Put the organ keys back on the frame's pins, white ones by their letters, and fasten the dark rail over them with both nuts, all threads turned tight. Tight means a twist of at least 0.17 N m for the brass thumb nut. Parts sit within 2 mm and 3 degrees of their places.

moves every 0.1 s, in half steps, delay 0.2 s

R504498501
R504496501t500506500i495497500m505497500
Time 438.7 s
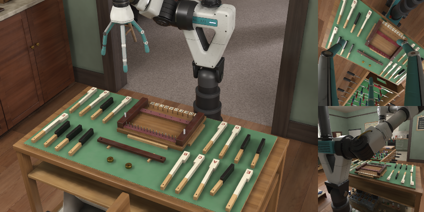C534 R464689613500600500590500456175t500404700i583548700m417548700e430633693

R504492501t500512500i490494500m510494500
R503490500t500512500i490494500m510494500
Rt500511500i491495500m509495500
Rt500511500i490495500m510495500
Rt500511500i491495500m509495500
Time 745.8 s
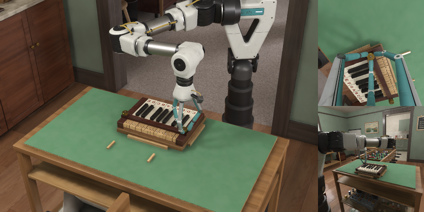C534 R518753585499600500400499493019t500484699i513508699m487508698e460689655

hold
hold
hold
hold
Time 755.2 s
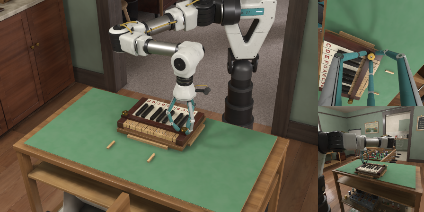C534 R518753585500600499450499413033t500477699i520511700m480511699e460688656

R502496501501352502500e500496500
R502496501500352500500
R501496502500352500500
R501498504500350500500
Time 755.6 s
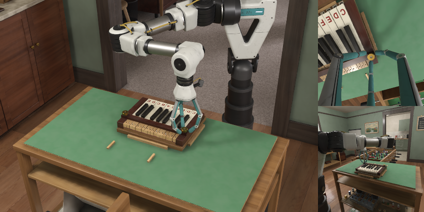C534 R518753585499600499528500404033t500477699i520511700m480511699e460688656

R501498504501350502500
R502498501501350502500e500498500
R502496501501352502500
R502496501501352502500
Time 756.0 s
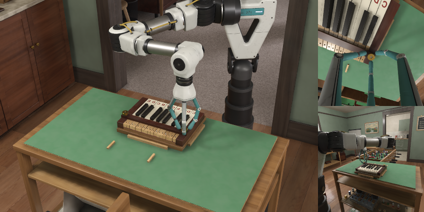C534 R518753585500600499588500453033t500477699i520511700m480511699e460688656

R502496501500350500500
R502498501500350500500
R502498501500350500500e499496502
R503498503501352502500
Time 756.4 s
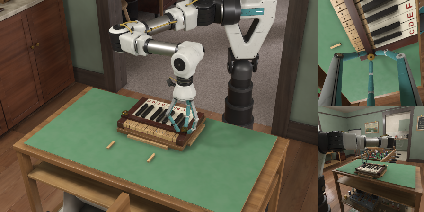C534 R518753585500600500596500530033t500477699i520511700m480511699e460688656

R501496504501352502500
R501496504501350502500
R501498502500350500500
R502498501500350500500e495494506
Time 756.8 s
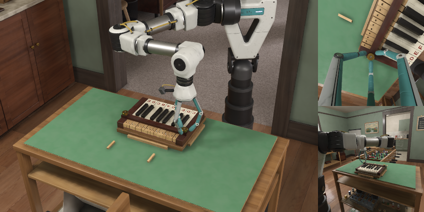C534 R518753585500600500546500589033t500477699i520511700m480511699e460687655

R502498501500352500500
R502496501500358500500
R502496501500396500500
R501496502500438500500
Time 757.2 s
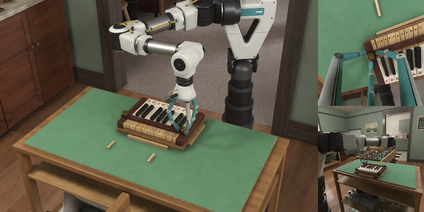C534 R518753585500600500469500595033t500477699i520511700m480511699e460687655

hold
hold
hold
R503498503
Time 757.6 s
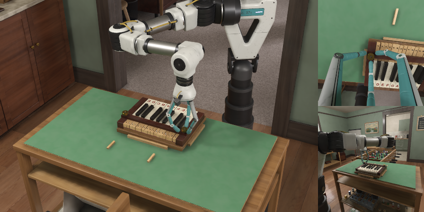C534 R518753585500600500437500578033t500477699i520511700m480511699e460687655

Rt500502500i498499500m502499500
R503498503500504500500t500504500i496498500m504498500
R502498501500508500500t500504500i496498500m504498500
R502498501500516500500t500504500i496498500m504498500
R502498501500530500500t500504500i496498500m504498500
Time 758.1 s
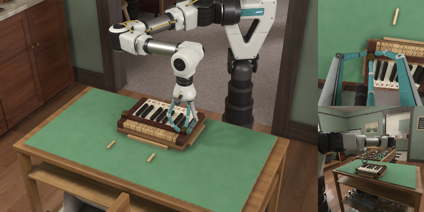C534 R518753585500600500437500578027t500480699i517510699m483510699e460687656

R502496501498564501500t500503499i495497499m504497499
R501496502498600501500t500507498i490494497m509494497
R501496502498626501500i490495496
R502496501500640500500t500506498e499498502
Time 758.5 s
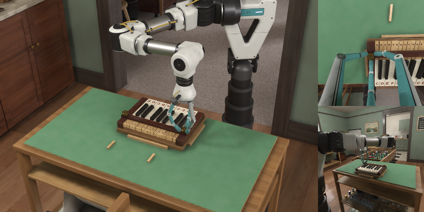C534 R518753585500600500455500589021t500483699i515508700m486509699e460687655

R502496501500646500500i492496497
R502496501500650500500m508493497
R502496501500650500500
R501496502500650500500
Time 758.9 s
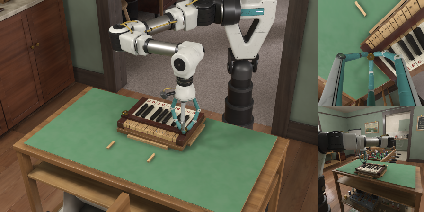C534 R518753585500600500526500597019t500484699i514508699m487509699e460687656

R501496502500650500500e499498502
R501496502498650501500t500507498i490495496m509491496
R501496502498650501500t500508497i488494495m511490495
R501496502498650501500i487493495
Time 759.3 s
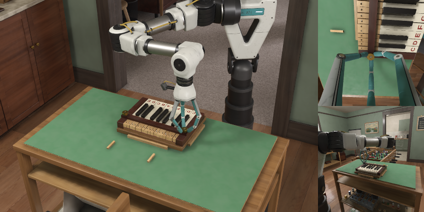C534 R518753585500600500587500549019t500484699i514508699m486509699e460688655

R501496502500650500500m511489495
R501496502500648500500i487494495
R501496504500650500500i486495495m509487495e499500502
R501496504500644500500
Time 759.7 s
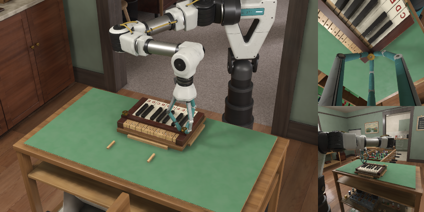C534 R518753585500600500596500472019t500484698i514507699m488510699e460688656

R502496506500620500500i484499495m506485495
R502496501500474500500
Ri483503496m509486495
hold
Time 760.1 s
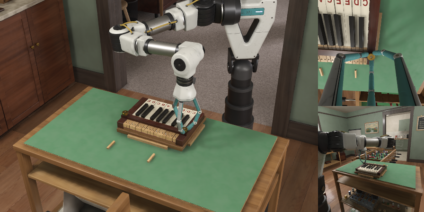C534 R518753585500600500554500416018t500485698i515503699m487510699e460688655

Ri484503496
hold
R499498498498492501500t500505499i491500497m508493497
R499498498498494501500t500501500i498499500m502499500
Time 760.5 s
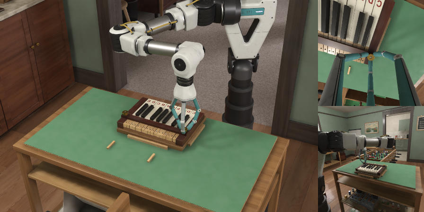C534 R518753585500600500578500437019t500485698i512507699m484507699e460688655

R499498498498490501500t500499500i501499500m500501500
R499498498500482500500i502500500m499501500
R500498500500464500500t500499499m498501499
R502498501500430500500t500498500i501501500m497502500
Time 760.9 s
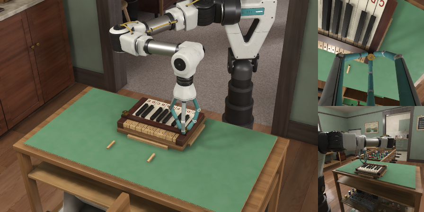C534 R518753585499600500580500440022t500483698i515507700m484508699e460688656

R502498501501396502500t500497500i501501499m497502500
R501498502501372502500t500498500
R501496502501372502500t500500499i501500499
R501496502500408500500t500501500e499496502
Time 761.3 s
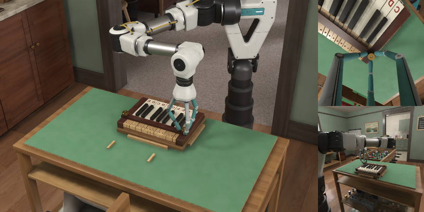C534 R518753585500600500597500474028t500480698i517509699m481510699e460689656

R501496502500448500500i501501500
R502496501500478500500t500498501i502502501m500501500
Rt500497501i502502501
Rt500497501
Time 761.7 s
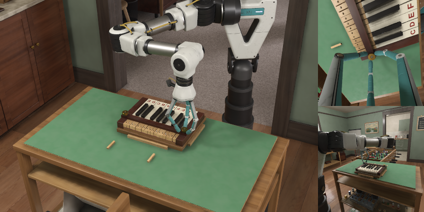C534 R518753584500600500598501522029t500481698i518510698m480510699e460688655

Rm499501500
Rt500502500i497499500m503499500
R503498503500502500500t500508500i492496500m508496500
Rt500502500i497499500m503499500
R502498501500504500500t500506498i491495497m508495497
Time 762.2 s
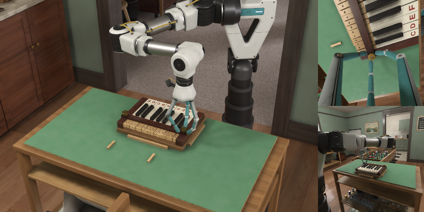C534 R518753584499600500597501524029t500479699i518510699m482510699e460688655

R501498502500508500500t500510496i484491493m514492494
R501498502500512500500t500513495i482489492m517490493
R501496502500518500500t500506498i487493495m511494496
R501496502498526501500
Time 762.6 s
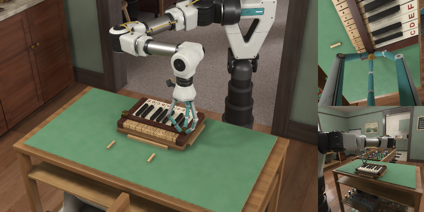C534 R518753585500600500598500521019t500485698i515508699m486507698e460688655

R501496502498536501500
R501496502498542501500i486494495
R502496501500544500500t500507498i484494494m511492495
R502496501500546500500t500509497i481494493m512489494
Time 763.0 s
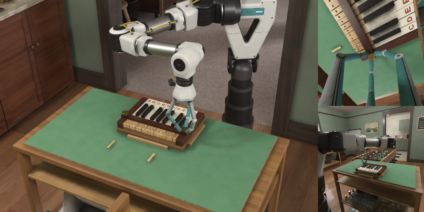C534 R518753584500600500600501507019t500485697i516507699m487509698e460688655

R502496501500546500500t500511497i478494493m514487494
R502496501500546500500i478495493m514486494
R502496501500546500500i477497493
R502496501500546500500i477499492m513484493
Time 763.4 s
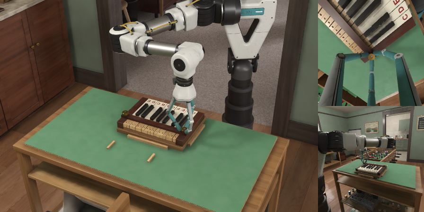C534 R518753585499600500599500483018t500486697i516505698m489510698e460689655

R502496501500546500500i476500492m512482493e495494506
R502496501498546501500i475502493m511481493
R502496499498544501500i475504493m510480493
R502496499500536500500i475505493m510479493
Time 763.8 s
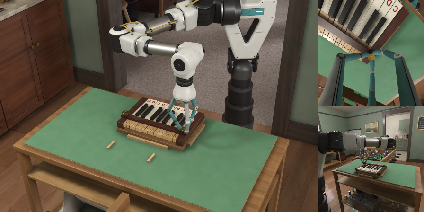C534 R518753585500600500592500460018t500486698i516503698m489512698e460689655

R502496499500528500500m510478493
R502496499500520500500i475506493m509477493
R502498501500494500500
hold
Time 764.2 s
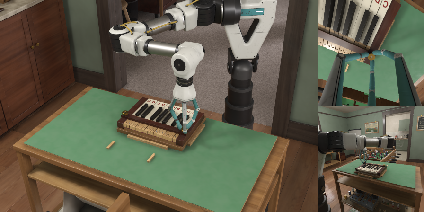C534 R518753585499600500583501444018t500486698i516503698m489511698e460688655

hold
hold
hold
R501498502500494500500t500506498i488499497m507490497
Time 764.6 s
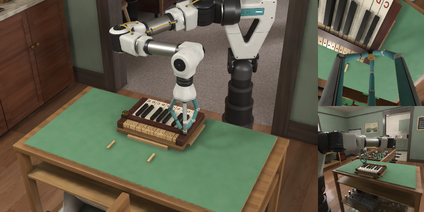C534 R518753585499600500585501447018t500486698i515503698m488511698e460688655

R501498502500490500500t500501500i499500500m501499500
R501498502500484500500t500499500i501501500m499500500
R502498501500478500500t500498500i501502500m498500500
R502498501500474500500t500498500i501502500m498500500
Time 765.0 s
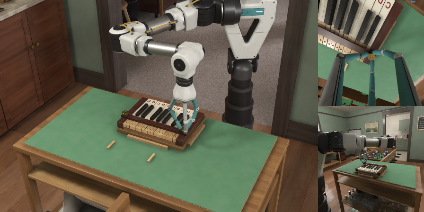C534 R518753585500600500587500450020t500485698i517503699m489512699e460688655

R502498501500474500500t500497500i501502500m498500500
R502498501500480500500t500498500i502502500m498501500
Ri501501500m498501500
Rt500498500i501503500m497500500
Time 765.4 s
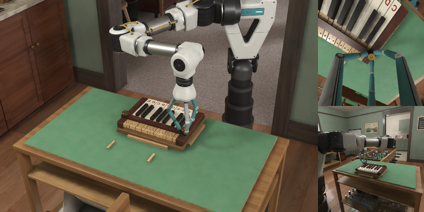C534 R518753585500600500592500462025t500482698i519505699m486512699e460688655

Rt500497501i501504500m496499500
Rt500497502i501504501m496499501
Rt500498501i500503501
R501494504t500499500
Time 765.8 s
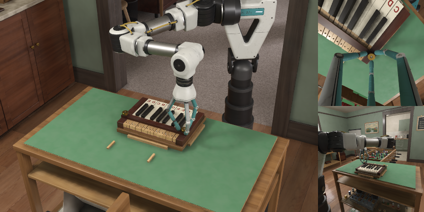C534 R518753585500600500594500465031t500479699i520509699m482512699e460689655

R501478504t500499500i500501500
R501454504
R503422503
R502400501
R502394501
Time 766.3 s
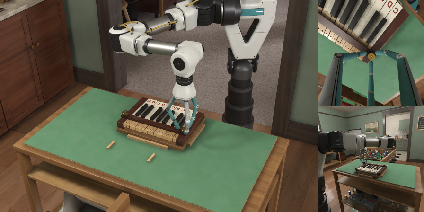C534 R518751585500600500594500465034t500477699i520511700m480512700e460688655

R503404503
R503428503
R502452501
hold
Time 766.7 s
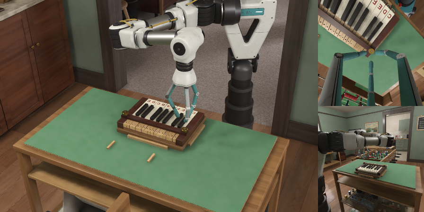C534 R518736585500600500594500465034t500477699i521511700m480512700e461684654

hold
R503494503
hold
hold
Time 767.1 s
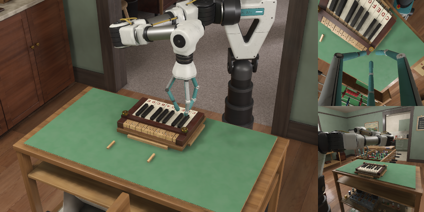C534 R518731585500600500594500465034t500477699i521511700m480512700e461682652

hold
hold
hold
hold
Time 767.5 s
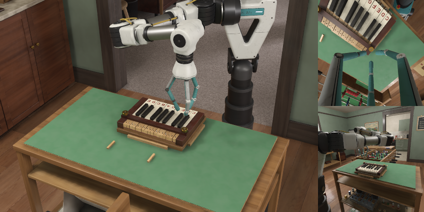C534 R518731585500600500594500465034t500477699i521511700m480512700e462682652

hold
hold
hold
hold
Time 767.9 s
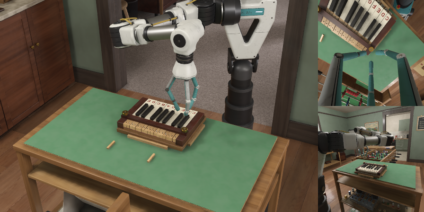C534 R518731585500600500594500465034t500477699i521511700m480512700e462682652

done
